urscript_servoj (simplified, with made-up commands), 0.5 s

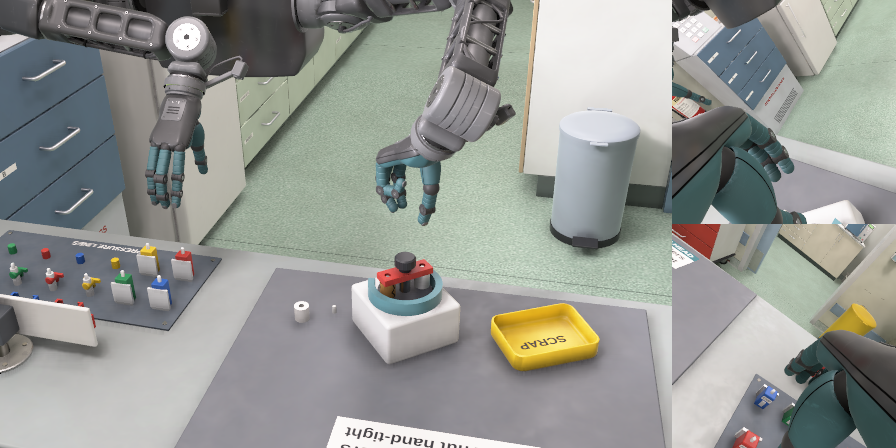R joints 101 10 -99 109 -119 86 -78, 451 90 176, 0 0 -100, 100 0 0, 96, tips 15 -12 123, 21 106 124, 4 106 125, -13 107 122. L joints -56 126 35 66 148 -100 -130, 492 460 197, 0 0 -100, 60 80 0, 39, tips 15 -20 125, 23 -74 126, 6 -74 125, -10 -40 66. Torso joints 349. Camera 1470 642 753, -83 -25 -50, -27 96 -3
right: servoj([1.7661, 0.1692, -1.7332, 1.8950, -2.0691, 1.5016, -1.3612])
right: rq_move(0)
right: set_thumb([0.015, -0.012, 0.123])
right: set_index([0.021, 0.106, 0.124])
right: set_middle([0.004, 0.106, 0.125])
right: set_ring([-0.013, 0.107, 0.122])
left: servoj([-0.9857, 2.1975, 0.6195, 1.1501, 2.5753, -1.7374, -2.2617])
left: rq_move(152)
left: set_thumb([0.015, -0.020, 0.125])
left: set_index([0.023, -0.074, 0.126])
left: set_middle([0.006, -0.074, 0.125])
left: set_ring([-0.010, -0.040, 0.066])
set_torso([0.349])

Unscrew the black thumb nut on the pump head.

right: servoj([1.7665, 0.1704, -1.7321, 1.8952, -2.0680, 1.5012, -1.3621])
left: servoj([-1.1566, 2.4991, 0.5326, 0.8246, 2.5413, -1.9232, -2.8681])
left: rq_move(151)
left: set_ring([-0.010, -0.040, 0.067])
